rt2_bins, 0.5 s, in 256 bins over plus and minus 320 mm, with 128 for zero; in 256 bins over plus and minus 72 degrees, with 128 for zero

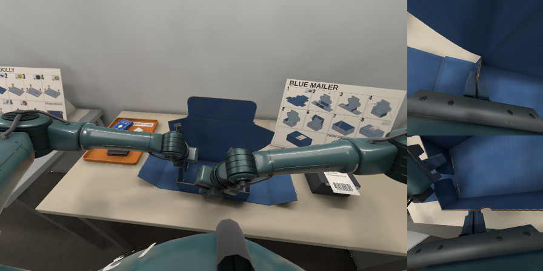R 359 46 75, 17 40 -90, 3 -91 -40, 2. L 496 134 48, 49 -1 -87, -2 -100 0, 2. Base. Camera 110 11 535, 74 10 -67, 14 -99 0

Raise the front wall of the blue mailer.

0 131 128 128 128 132 128 241 128 128 128 128 128 128 255 128 128 128
